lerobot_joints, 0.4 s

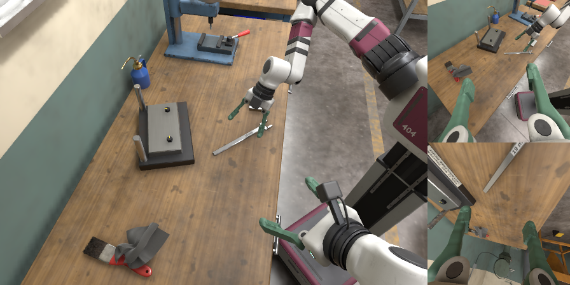R joints -44 94 136 34 -36 36, 332 -405 156, 47 5 -88, -41 90 -17, 100. L joints 74 12 54 -107 102 -39, 526 -42 414, -7 -81 -59, -97 -9 23, 100. Torso joints 846. Camera 762 72 900, -32 -51 -80, -84 54 0
{"right_j1.pos": -43.9, "right_j2.pos": 94.4, "right_j3.pos": 135.8, "right_j4.pos": 34.3, "right_j5.pos": -35.8, "right_j6.pos": 35.8, "right_grip.pos": 100, "left_j1.pos": 73.5, "left_j2.pos": 12.3, "left_j3.pos": 53.9, "left_j4.pos": -106.6, "left_j5.pos": 101.5, "left_j6.pos": -39.0, "left_grip.pos": 100, "t1.pos": 846.5}

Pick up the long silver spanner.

{"right_j1.pos": -42.3, "right_j2.pos": 93.2, "right_j3.pos": 139.2, "right_j4.pos": 40.8, "right_j5.pos": -54.4, "right_j6.pos": 41.6, "right_grip.pos": 100, "left_j1.pos": 73.5, "left_j2.pos": 12.3, "left_j3.pos": 53.8, "left_j4.pos": -106.6, "left_j5.pos": 101.5, "left_j6.pos": -39.1, "left_grip.pos": 100, "t1.pos": 846.6}
